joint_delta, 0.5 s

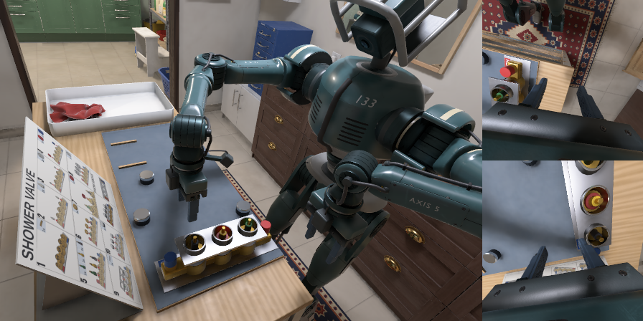R joints 92 13 -94 71 -87 88 -117, 529 -30 141, 0 0 -100, 8 100 0, 61. L joints 113 59 -112 134 98 -81 68, 325 211 156, -1 0 -100, 6 100 0, 59. Torso joints 424. Base. Camera 738 408 649, -50 -63 -59, -83 54 13

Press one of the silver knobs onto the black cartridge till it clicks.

R461546490353482469302496 B500500500
